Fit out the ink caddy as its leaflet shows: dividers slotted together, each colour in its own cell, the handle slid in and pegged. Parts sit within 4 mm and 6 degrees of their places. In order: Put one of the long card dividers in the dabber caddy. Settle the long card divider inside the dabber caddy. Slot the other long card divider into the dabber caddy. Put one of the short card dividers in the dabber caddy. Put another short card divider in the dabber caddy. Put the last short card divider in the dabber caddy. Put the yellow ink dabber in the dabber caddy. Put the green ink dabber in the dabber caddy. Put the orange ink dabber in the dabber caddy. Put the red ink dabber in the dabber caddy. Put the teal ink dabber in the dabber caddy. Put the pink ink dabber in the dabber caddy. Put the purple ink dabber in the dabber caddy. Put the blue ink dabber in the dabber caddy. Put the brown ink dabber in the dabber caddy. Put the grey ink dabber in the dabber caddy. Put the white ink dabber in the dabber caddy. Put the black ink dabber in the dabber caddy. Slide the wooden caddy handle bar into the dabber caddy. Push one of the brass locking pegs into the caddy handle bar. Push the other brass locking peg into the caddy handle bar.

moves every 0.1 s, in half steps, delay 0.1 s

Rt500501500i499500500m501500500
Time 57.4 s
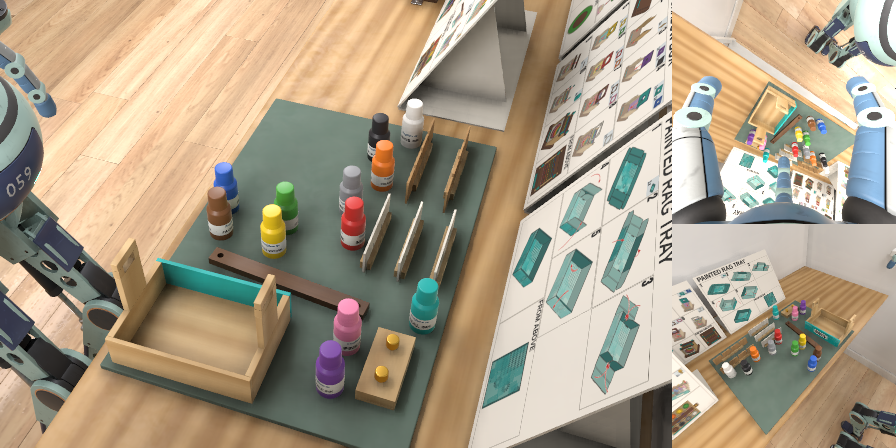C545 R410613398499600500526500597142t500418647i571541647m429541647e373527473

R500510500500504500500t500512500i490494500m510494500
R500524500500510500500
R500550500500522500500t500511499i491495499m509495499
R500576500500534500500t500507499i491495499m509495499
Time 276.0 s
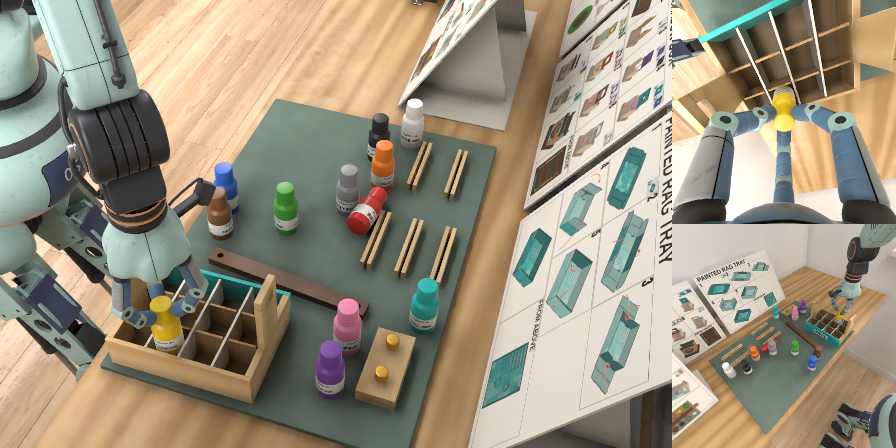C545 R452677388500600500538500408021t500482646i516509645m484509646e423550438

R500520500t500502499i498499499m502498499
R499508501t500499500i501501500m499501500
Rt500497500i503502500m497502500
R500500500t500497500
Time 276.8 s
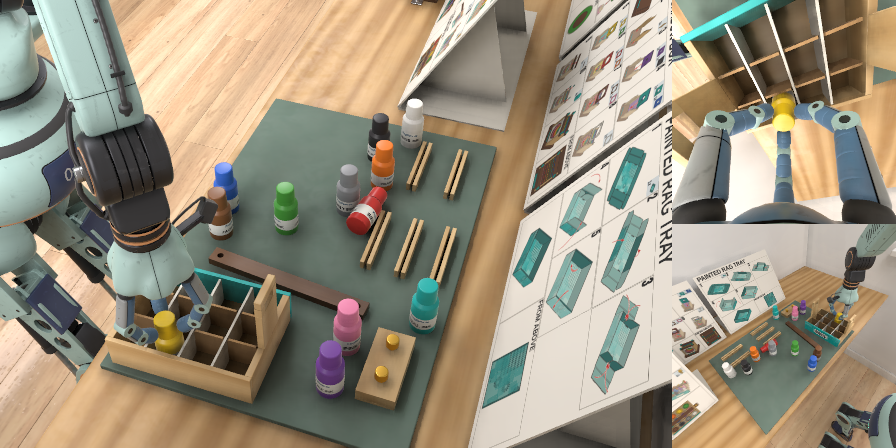C545 R452680388500600500538500408029t500478646i519511645m480511646e424551436

R501468501t500496501i504502501m497502501
R507444513
R515430527500496500500
R529452555500494500500
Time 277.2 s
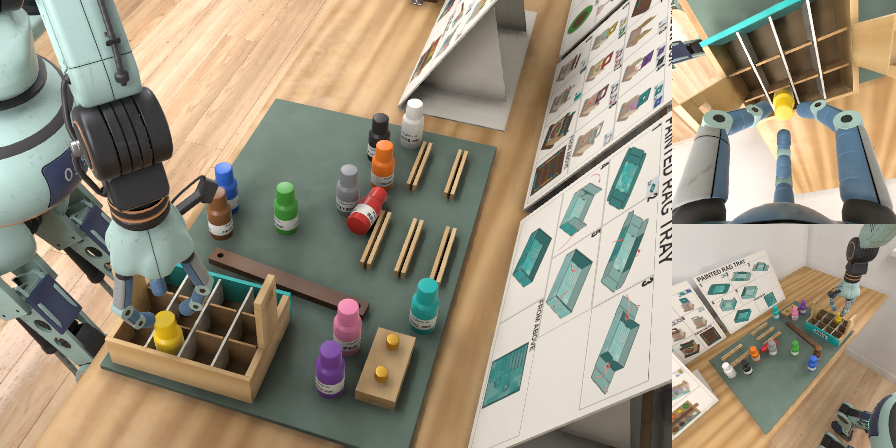C545 R454669391500600500540500408036t500474647i523513646m478513647e420545443

R544480576500496500500
R551494587500496500500
R551498589503496500500
R548500589503494500500
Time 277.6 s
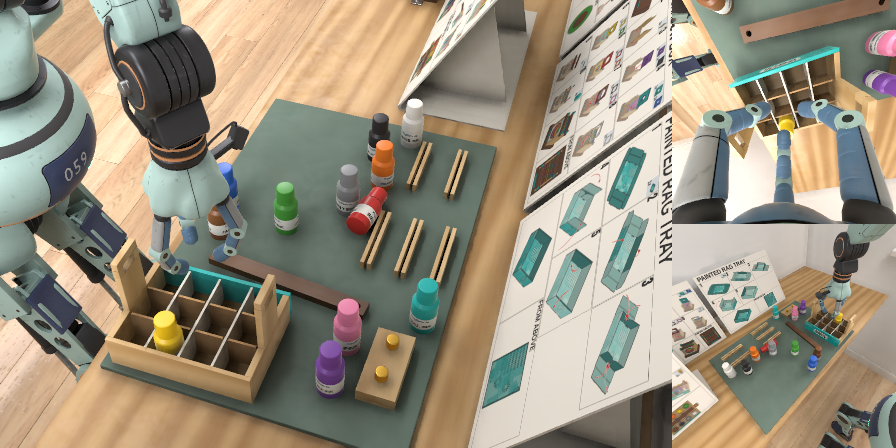C545 R464667409500600500542500409037t500474647i523513646m477513647e422542453

R549500588
R549500588501496499500
R549500588501494499500
R549500591
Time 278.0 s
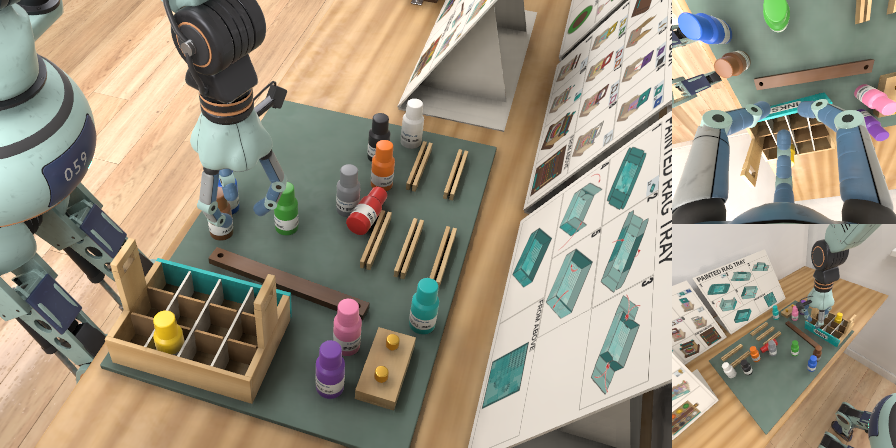C545 R474667428500600500546500411037t500474647i523513646m477513647e425541461

R549502588501496499500
R543518578501494499500
R535536563
R521542538503496500500
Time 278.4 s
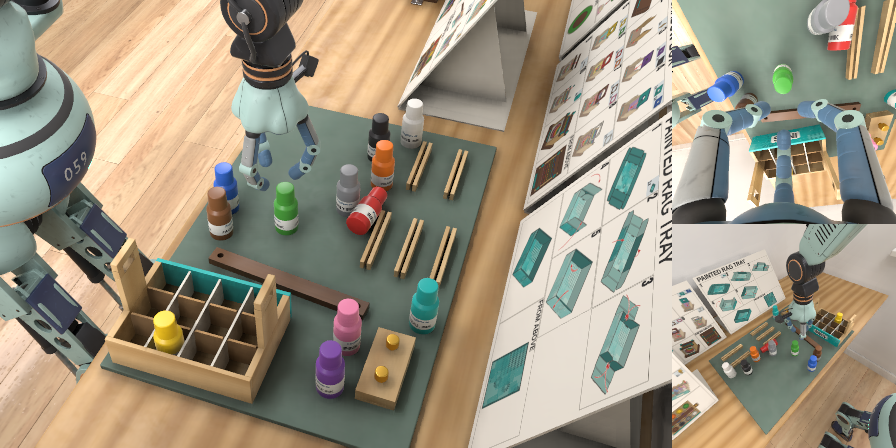C545 R484671445500600499549500413037t500474647i523513646m477513647e430543466

R509534513
R501520501
hold
hold
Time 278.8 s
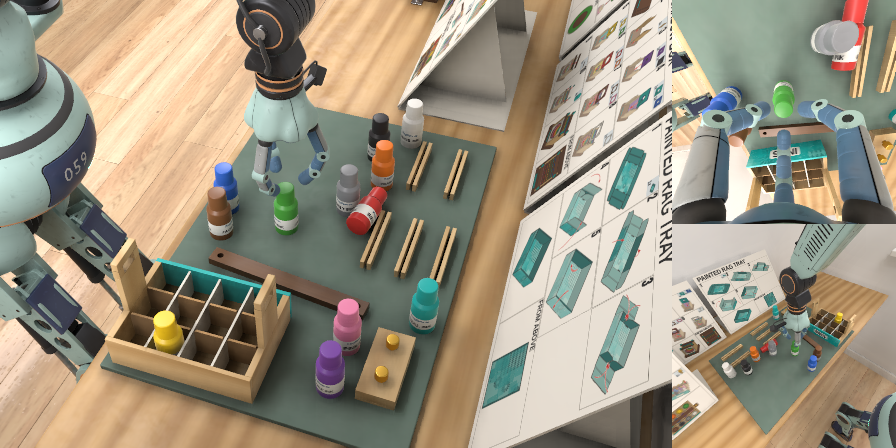C545 R485675447500600500550500413037t500474647i523513646m477513647e434545466

R500500500
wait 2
R500514500
R501528501t500503500i497499500m502499500
R501530501t500505499i495498499m505497498
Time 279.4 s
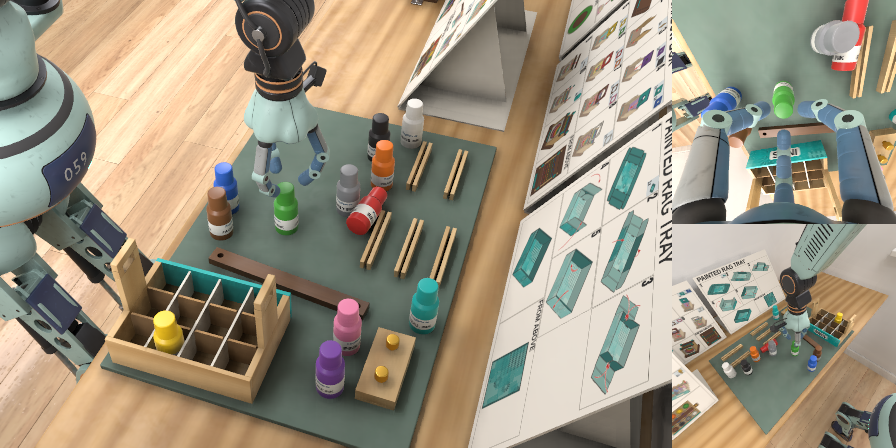C545 R485678447500600501550501413037t500474647i523513646m477513647e436547465

R501524501t500505500i496498500m505497500
R500514500t500505500i496498500m504498500
R500506500t500504500m503498500
Rt500501500i499499500m501500500
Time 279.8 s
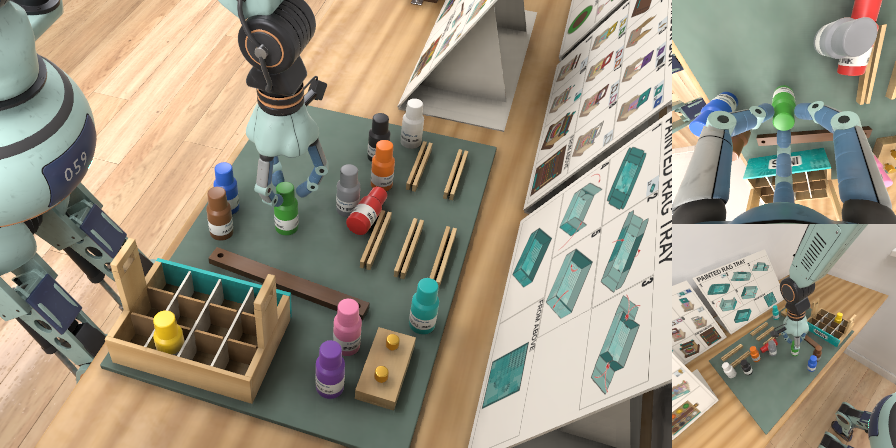C545 R485682447500600501550500413026t500480647i519511646m482510647e438548464

Rt500505498i495497498m506497498
Rt500508496i490494495m511494495
Rt500506498i494496497m507495497
R500498500t500507497i492495496m509494495
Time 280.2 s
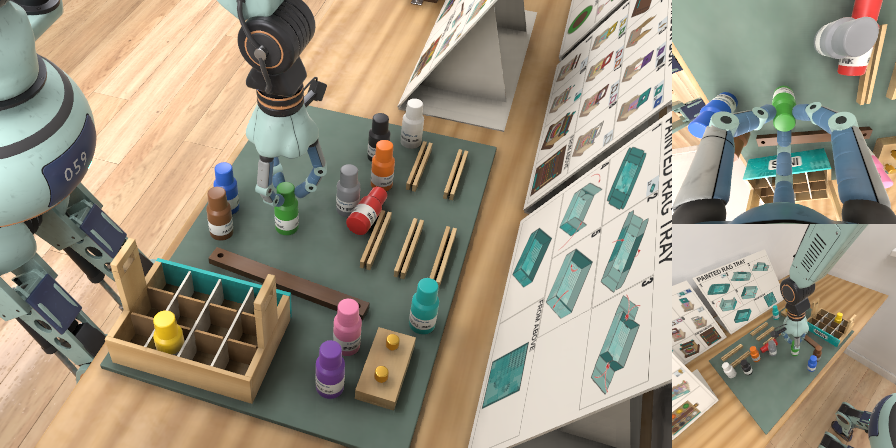C545 R485682447500600501550500413021t500482646i517510646m484510646e438548464

R500484500t500508497i491495496m510493495
R500466500500498500500
R497438497500492500500
R493416490500486500500t500508496i490494495
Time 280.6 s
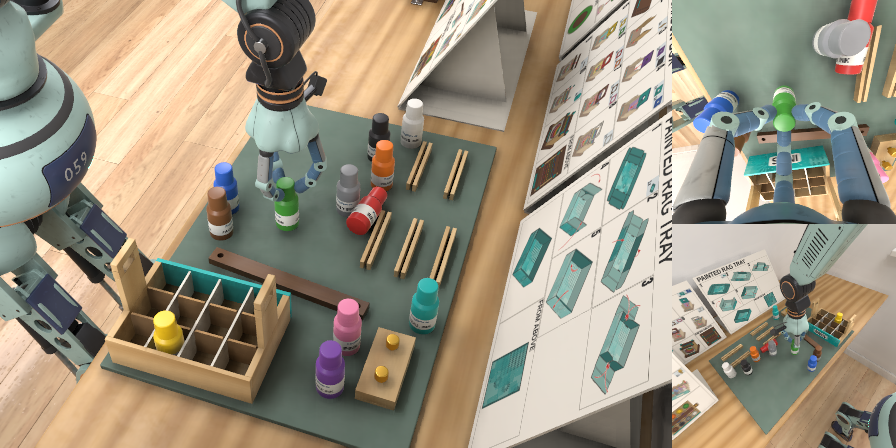C545 R485677447500600501551500414021t500482646i517510646m484509646e433545466

R481412474500482500500t500509496i489494495m511493494
R467418459499480501500t500510495i488493494m513492493
R455438443499480501500t500511495i486492493m515491492
R446458430499480501500
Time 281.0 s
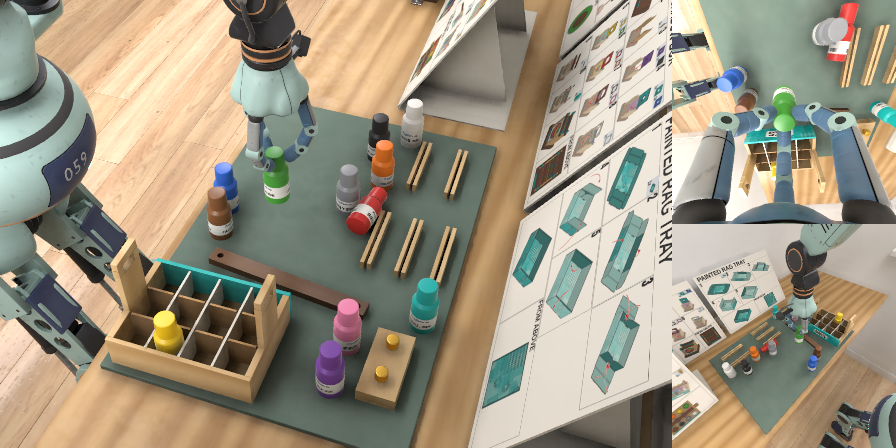C545 R480659440501600500563500422021t500482646i516509645m484509646e420537467

R440478424499482501500
R439492420499484501500
R436500417499484501500
R436500417499484501500
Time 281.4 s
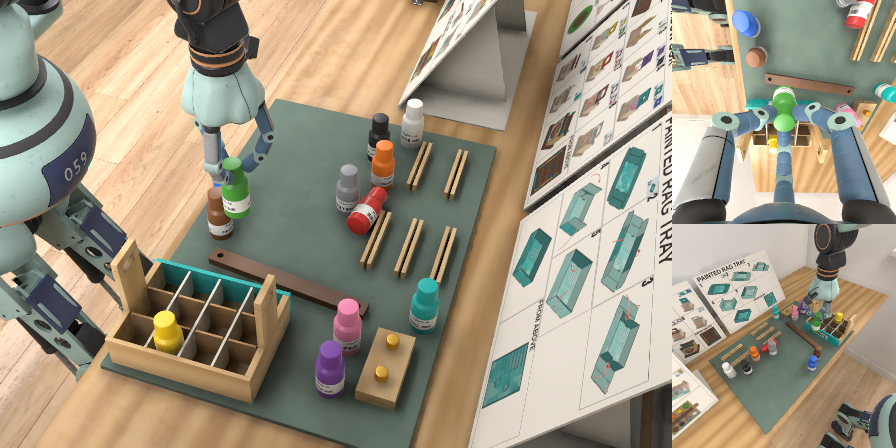C545 R467654424501600500572500431020t500482646i516510645m485509646e414535464

R438500419499486501500
R436504417499486501500i488491493m513491492
R438510419499484501500
R438518421499482501500
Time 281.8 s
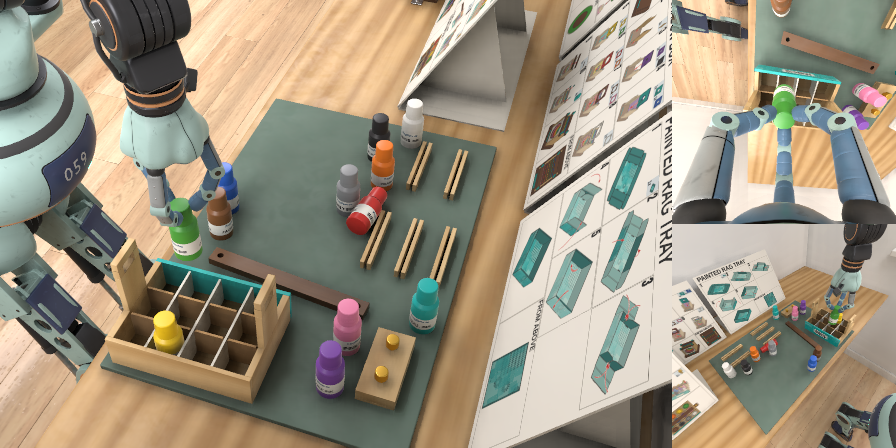C545 R453655406501600500580500440020t500482646i516510645m485509646e412536457

R446536430499482501500
R455552443499482501500
R474552464499486501500
R489540485499492501500
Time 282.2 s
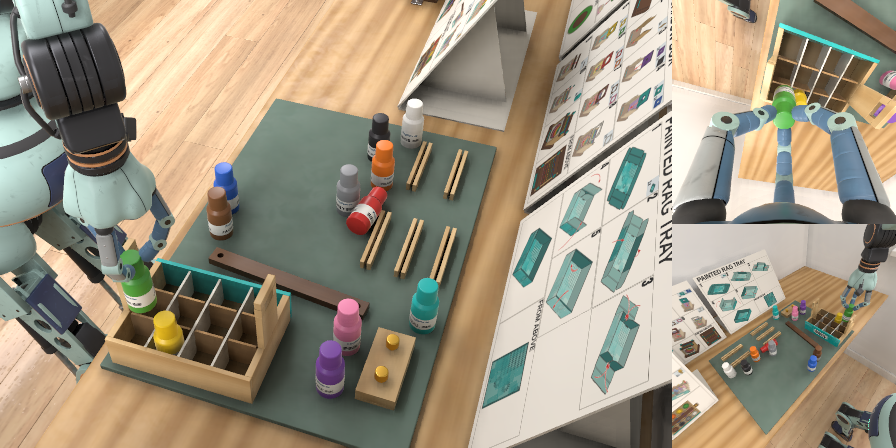C545 R442663393501600501587500451020t500482646i516510645m485509646e413540447

R497522497
Ri488491493m512490492
R499500501499500501500
hold
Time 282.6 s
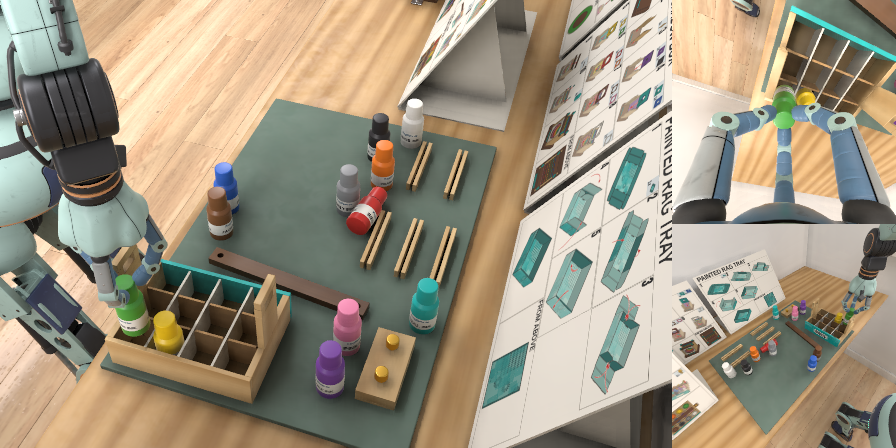C545 R441667392500600500588500453020t500482646i516509645m485509645e414542445

hold
hold
R500510500
R497522500
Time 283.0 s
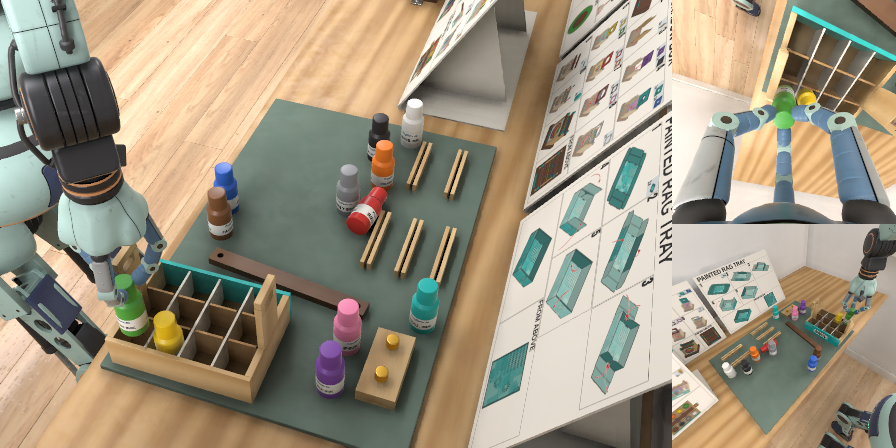C545 R441667392500600500588500453020t500482646i516509645m485509645e415542445

R499540499
R499552499
R500550500t500513494i489490493m512490493
R500536500t500510496i491492495m509493495
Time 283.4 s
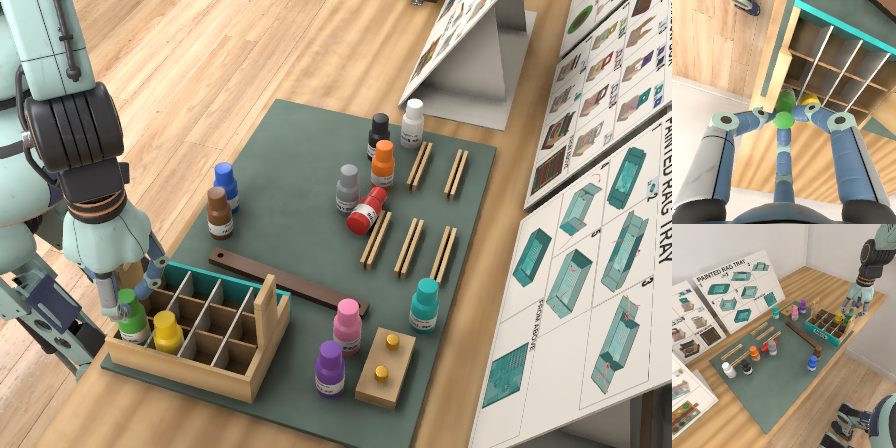C545 R441676391500600500588500453020t500482646i516509645m485508645e418546439

R500520500t500503499i497497499m503497499
R500508500t500499500i501501500m499501500
Rt500497500i503502500m497501500
R500506503t500496500m497501500
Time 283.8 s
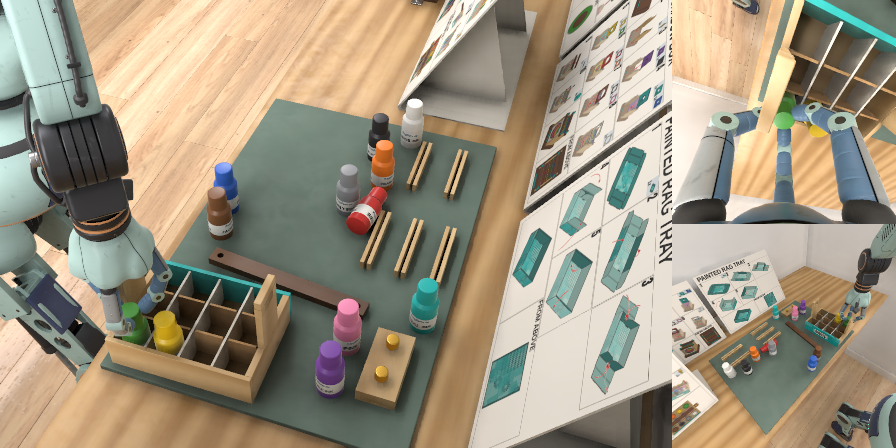C545 R441680391500600500588500453023t500480646i517510646m484510646e419548438

Ri502501500
R500500500
Ri499500500
R500498500i499500500
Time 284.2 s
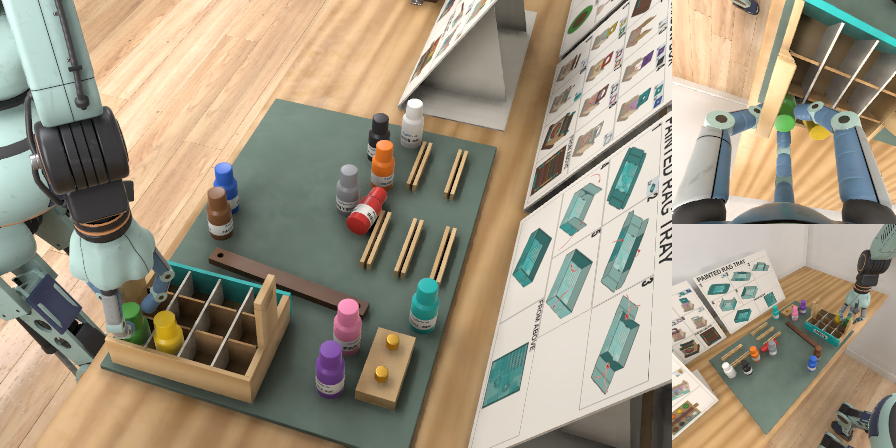C545 R441680392500600500588500453028t500477646i519511645m482510646e419548438

R500488500
R500472500t500499500i501501500m499501500
R500444500t500497500i504502501m496502500
R500418500m496503500
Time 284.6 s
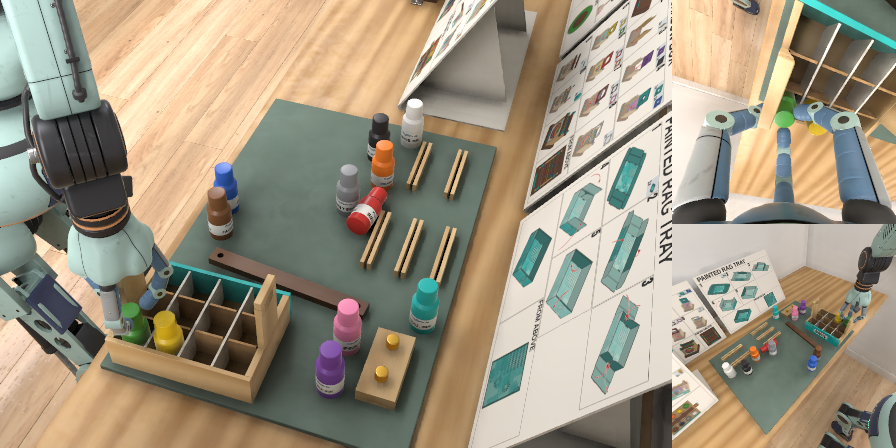C545 R441676392500600500588500453029t500476646i518511645m481511646e417544442

R504404504i504501501
R511402512t500499500
R533426532t500499500i502501500
R556464557m499500501
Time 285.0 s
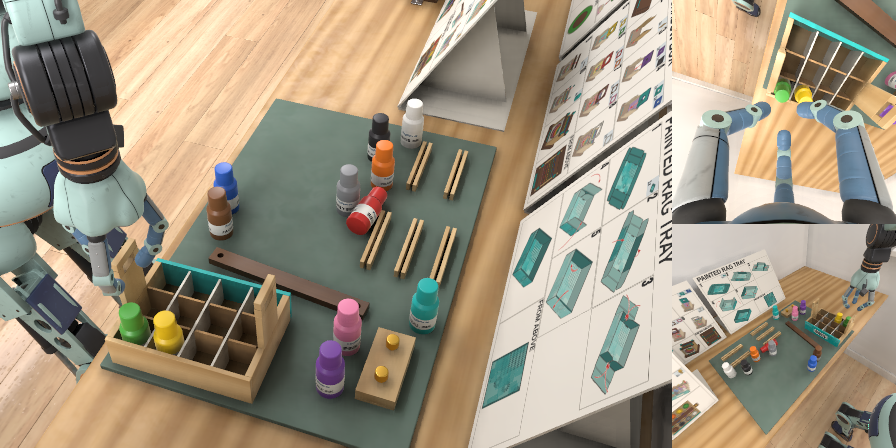C545 R443656393500600499588499453036t500474646i522513646m478513646e411537453

R573488572
R575498575501502499500
R575500575
R577502576
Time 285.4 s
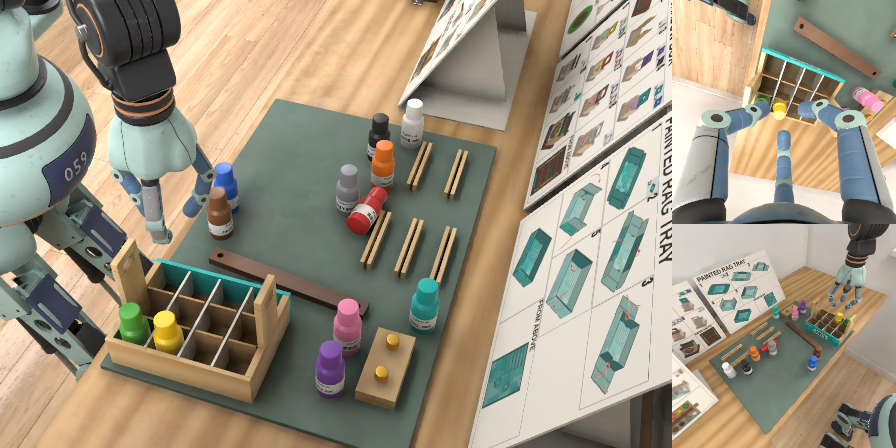C545 R458653409500600499588500452038t500473646i523514646m477513647e414536460

R575502575
R575502575
R577500576
R577500576501502499500
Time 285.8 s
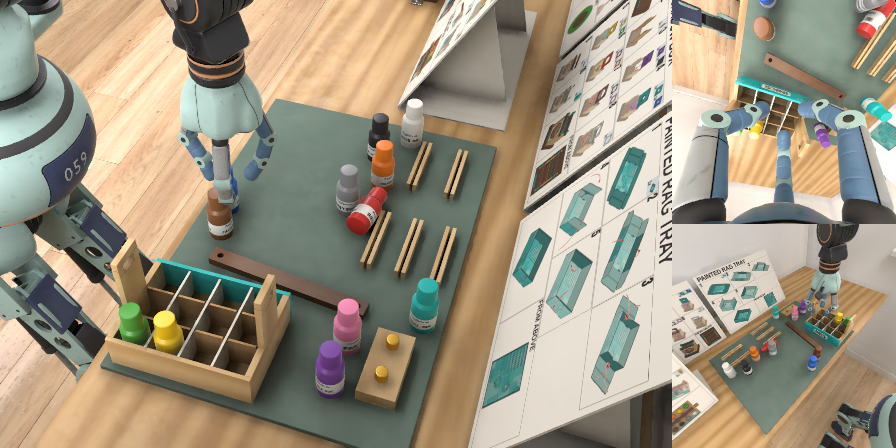C545 R475653425500600499588500452038t500473646i523514646m477513647e419537465

R575500575
R575502575
R575502575
R575502575
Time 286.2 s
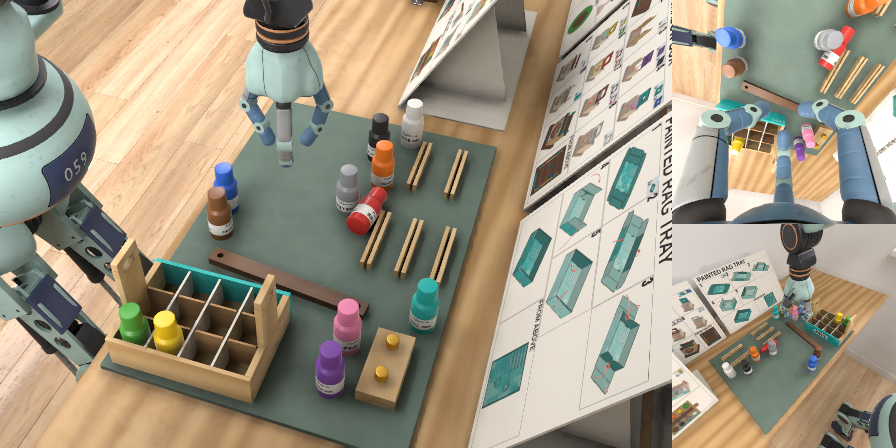C545 R491653441500600499587500451038t500473646i524514646m477513647e427540468

R575500575
R575500575501502499500
R572500575
R574502576
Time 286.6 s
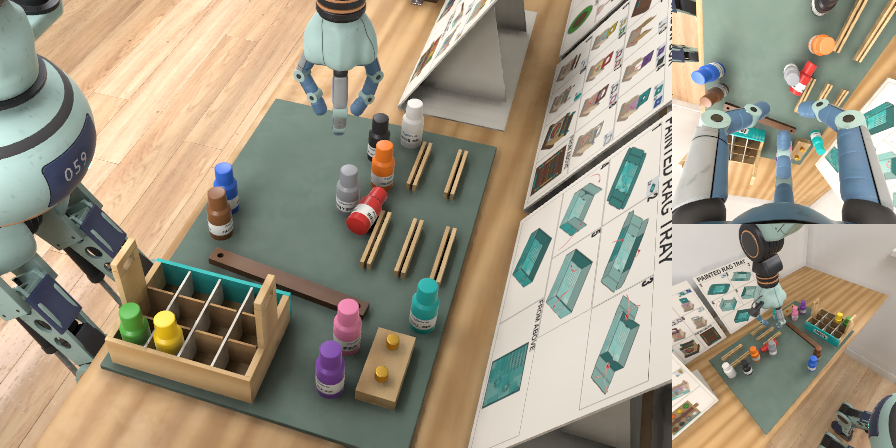C545 R508653457500600499587500451038t500473646i524514646m477513647e436546473

R566522564
R555550553
R533574532
R512590513501502499500
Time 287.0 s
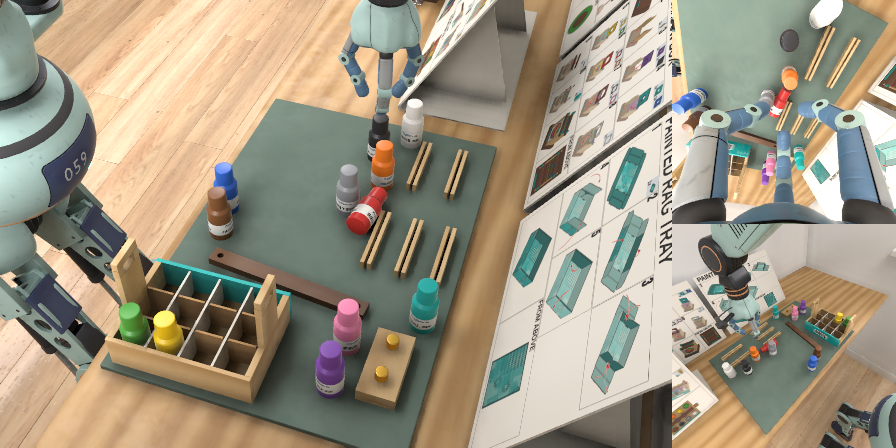C545 R521660470500600499587500451038t500473646i524514646m477513647e447555477

R501580501
R500556497501500499500
R499528499
R499510499
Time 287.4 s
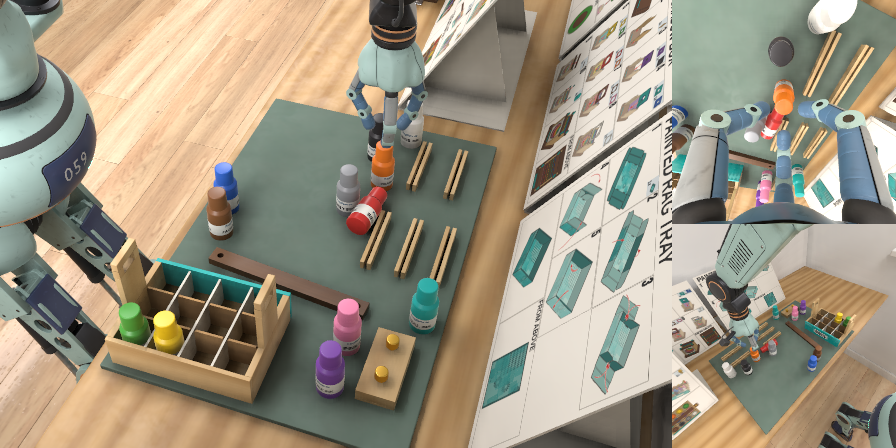C545 R521675471499600500587500450038t500473646i524514646m477513647e452560476

hold
hold
hold
R500516500
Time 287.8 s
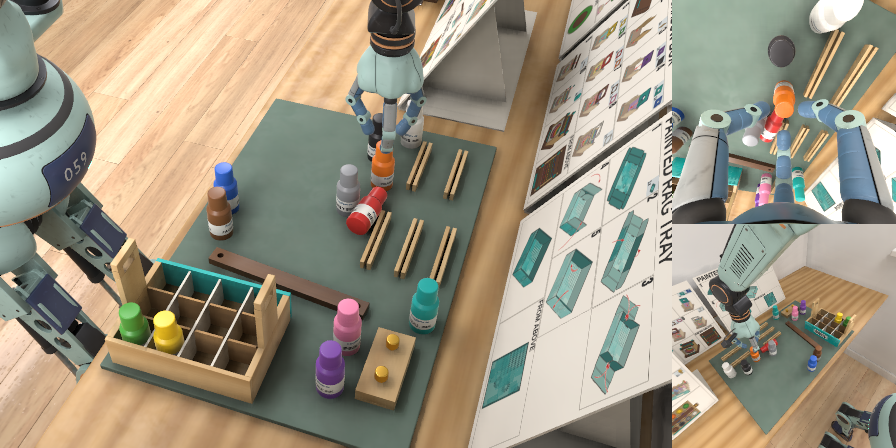C545 R521675471500600500587500450038t500473646i524514646m477513647e452560476

R500530500t500504500i497498500m503498500
R500530500t500503499i496498499m505497498
R500522500t500504500i497498500m505498500
R500512500t500504500i497498500m505498500
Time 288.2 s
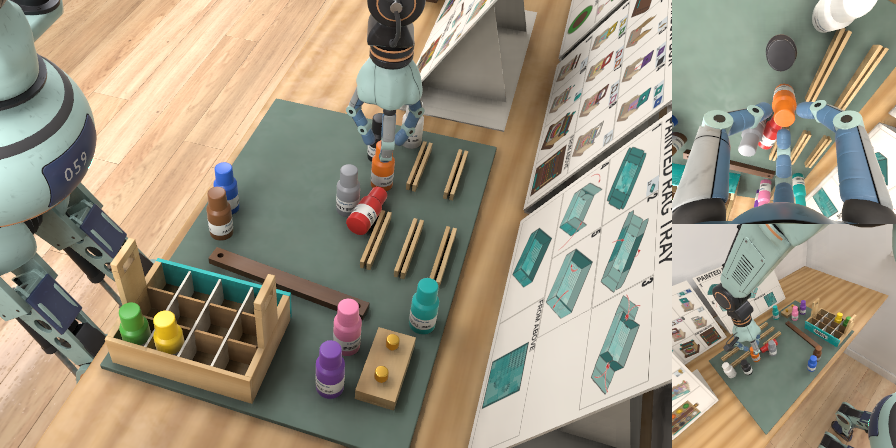C545 R521681471500600500587500450031t500476646i521512646m480511646e455563476

R500508500i497498501
Rt500504500i497498500m503498500
Rt500501500i499499500m500499500
Rt500504499i495497498m506496498
Rt500508496i489494494m512493494
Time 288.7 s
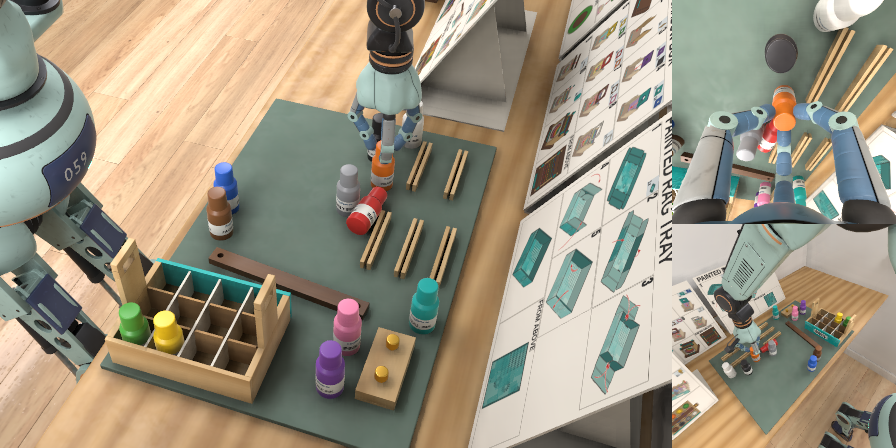C545 R521682471500600500587500450024t500480646i518510647m483510647e455564476

R500496500t500512494i484491491m517491490
R500482500i485492492m515492491
R500462500500502500500i486492493
R499432499500504500500m514492492
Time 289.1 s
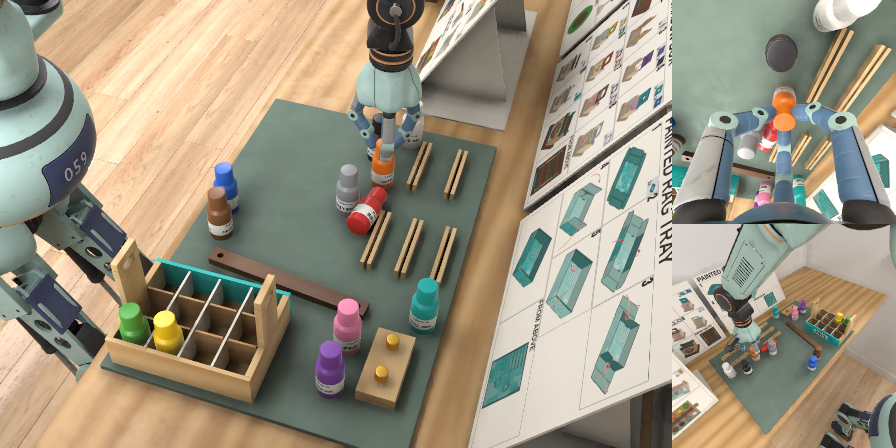C545 R521679471500600500587500450020t500482645i517509645m486509646e453561476

R495410491500508500500
R478412468500510500500
R461428443500512500500
R449458425501512501500
